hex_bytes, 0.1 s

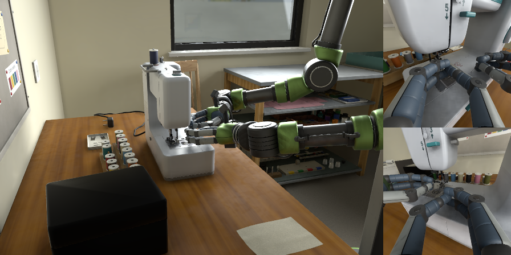R 4 327 933, -72 10 -69, -69 0 72, 0, tips 0 0 142, 12 2 145, -12 2 145. L -4 325 855, -92 17 36, 38 6 92, 0, tips 0 4 144, 12 -3 146, -12 -3 145. Base. Camera 433, 0 34 94, 100 0 0

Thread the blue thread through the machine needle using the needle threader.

7F57FE825800800800FEF8008008008008008008008008007FA7E97F67FC7E67F6FFF800800800800800800800800800800800800
